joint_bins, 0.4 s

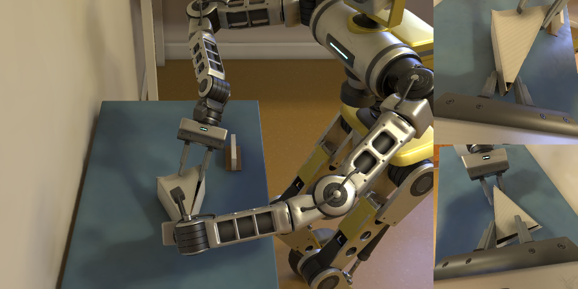R joints 79 32 -95 108 -136 43 29, 498 27 853, 51 55 -66, 83 -50 23, 37. L joints 61 20 -49 39 -81 91 -97, 549 124 787, -20 -72 -66, -96 27 0, 33. Torso joints 330. Base. Camera 870 1052 1835, -30 -71 -63, -92 39 0

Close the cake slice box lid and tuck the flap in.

128 127 128 128 128 129 129 78 128 128 128 128 128 128 128 64 128 128 128 128
